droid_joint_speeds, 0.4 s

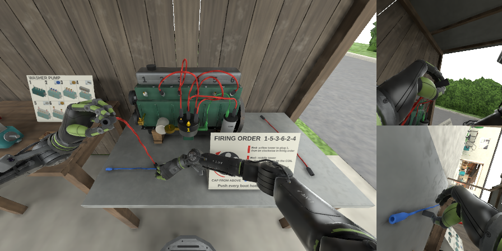R joints 55 14 -88 74 -68 33 39, 458 142 59, 54 63 -56, -81 57 -14, 34, tips 15 22 124, 24 72 125, 6 71 125, -10 40 66, -21 39 60. L joints 30 84 -43 119 38 58 89, 343 199 487, -13 -99 5, -50 3 -86, 14, tips 15 -32 124, 23 -60 126, 6 -61 125, -10 -43 56, -22 -42 51. Torso joints 401. Base. Head 0 41. Camera 106 3 678, 75 0 -66, 0 -100 0

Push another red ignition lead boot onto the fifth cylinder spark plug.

[-0.13, -0.43, 0.31, -0.87, 0.28, 0.47, -0.85, 0.65, 0.000, 0.000, 0.000, 0.000, 0.000, 0.000, 0.000, 0.000, 0.000, 0.000, 0.000, 0.000, 0.000, 0.000, 0.000, 0.00, 0.00, 0.00, 0.00, 0.00, 0.00, 0.00, 1.00, 0.000, 0.000, 0.000, 0.000, 0.000, 0.000, 0.000, 0.000, 0.000, 0.000, 0.000, 0.000, 0.000, 0.000, 0.000, 0.000, 0.000, 0.000, 0.000, 0.00, 0.00]
